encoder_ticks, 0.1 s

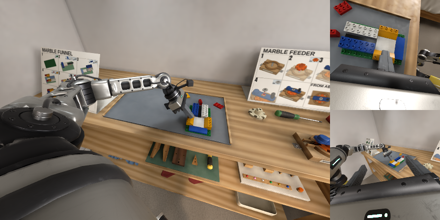R joints 26 41 18 116 -58 85 -32, 370 -212 1134, 18 98 -10, 98 -18 1, 110. L joints 49 65 -56 97 -79 55 -45, 492 253 853, 31 -58 -75, -89 -46 -1, 0. Torso joints 356. Base. Head 43 40. Camera 102 57 1238, 56 52 -64, 68 -74 0
2348,2514,2256,3364,1391,3016,1682,110,2609,2793,1408,3148,1154,2679,1533,0,356,0,0,2048,2533,2505

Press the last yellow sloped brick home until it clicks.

2347,2513,2255,3364,1391,3016,1681,110,2603,2798,1408,3152,1154,2676,1531,0,356,0,0,2048,2532,2504
